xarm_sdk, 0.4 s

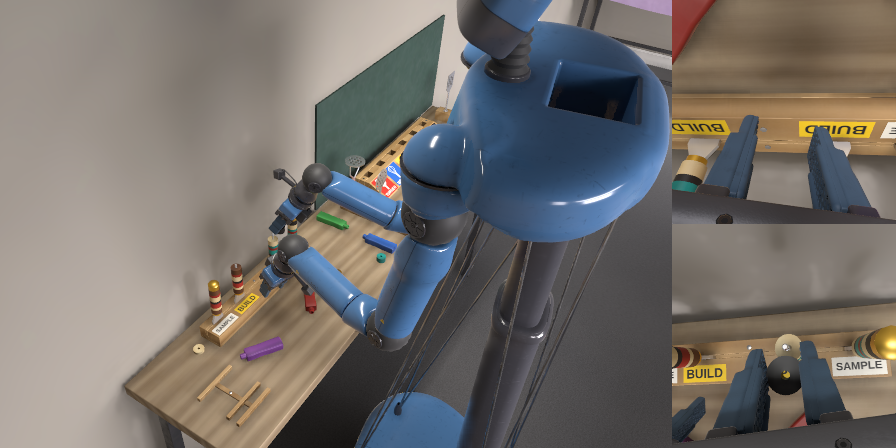R 554 -110 205, 51 1 -86, -8 -99 -7, 27. L 515 15 95, 38 -18 -91, 42 91 0, 42. Base. Camera -54 1046 1296, 27 -72 -64, -93 -38 3
right.set_servo_cartesian([553.6, -110.2, 205.2, -175.6, -30.5, -7.0])
right.set_gripper_position(246)
left.set_servo_cartesian([514.6, 14.8, 95.1, -179.9, 25.1, 155.2])
left.set_gripper_position(378)
base.move(0.0, 0.0, 0.0)

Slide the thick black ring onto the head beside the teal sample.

right.set_servo_cartesian([567.9, -111.2, 202.3, -175.6, -30.5, -7.0])
right.set_gripper_position(2)
left.set_servo_cartesian([514.7, 14.9, 95.1, -179.9, 25.1, 155.2])
base.move(0.1, 0.1, 0.0)
